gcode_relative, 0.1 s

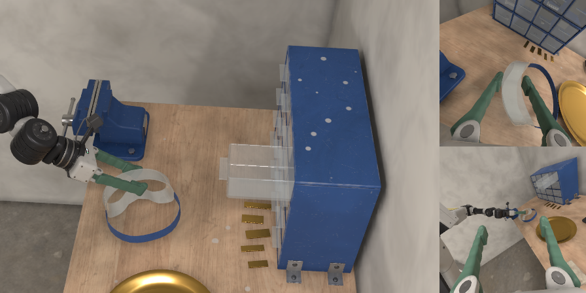R 423 -11 1237, 21 96 -18, 90 -26 -34, 124. L 557 510 964, 79 14 -59, 30 -94 18, 44. Camera 726 -414 2100, 1 68 -74, 100 4 4

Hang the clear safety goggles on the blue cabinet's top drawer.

T2 G91 G1 X2.9 Y-11.2 Z4.8 A-6.1 B-3.7 C3.0 S34.7
